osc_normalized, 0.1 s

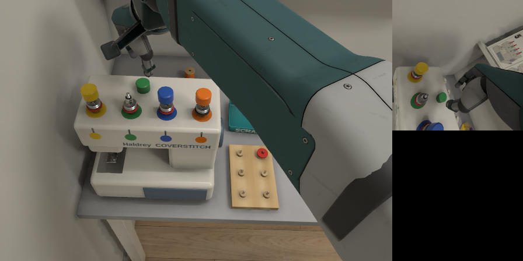R 670 -159 312, 1 -7 -100, 98 -18 3, 23, tips 15 20 124, 15 73 126, 6 43 74. Base. Camera 317 71 687, 38 -43 -82, -71 -71 4

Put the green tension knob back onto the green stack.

[0.007, -0.015, -0.055, -0.017, 0.004, 0.022, 0.52, 0.000, 0.000, 0.000, 0.000, 0.000, 0.000, 0.000, 0.000, 0.000, 0.000, 0.000, 0.000]
